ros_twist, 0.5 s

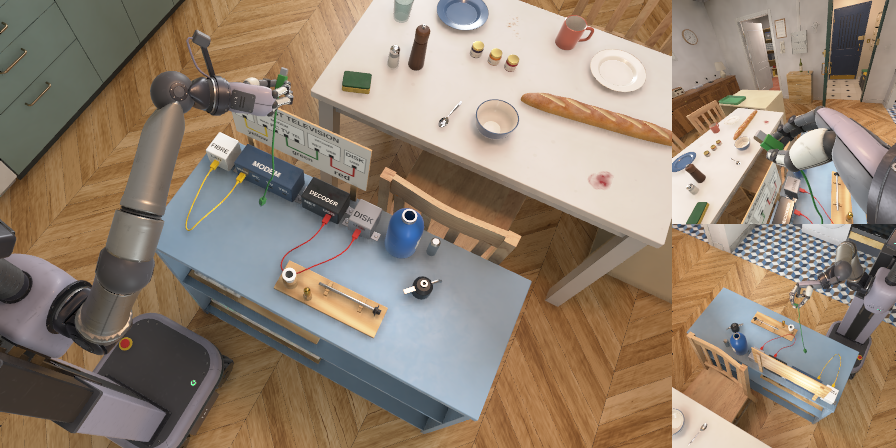R 571 -319 596, 83 -1 -55, -1 -100 1, 11, tips 12 27 105, 20 50 105, 6 52 105, -8 37 47. Base. Camera 56 -695 1352, 38 19 -91, 46 -89 1

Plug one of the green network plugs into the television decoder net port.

twist: {linear: {x: 0.000, y: -0.004, z: -0.001}, angular: {x: 0.00, y: 0.00, z: 0.00}}
gripper: {position: 0.000}
thumb: {thumb_x: 0.000, thumb_y: 0.000, thumb_z: 0.000}
index: {index_x: 0.000, index_y: 0.000, index_z: 0.000}
middle: {middle_x: 0.000, middle_y: 0.000, middle_z: 0.000}
ring: {ring_x: 0.000, ring_y: 0.000, ring_z: 0.000}
cmd_vel: {linear: {x: 0.000, y: 0.036}, angular: {z: 0.000}}
